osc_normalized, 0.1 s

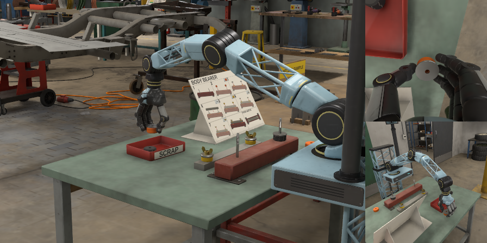R 958 -171 66, 4 0 -100, 100 -6 4, 46, tips 0 -34 175, 30 30 177, 0 35 178, -30 30 177. Base. Camera -617 1790 727, 57 -79 -25, -81 -59 0

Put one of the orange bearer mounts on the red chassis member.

[-0.117, 0.032, 0.036, 0.000, 0.000, 0.000, 0.58, 0.000, 0.000, 0.000, 0.000, 0.000, 0.000, 0.000, 0.000, 0.000, 0.000, 0.000, 0.000, 0.000, 0.000, 0.000]
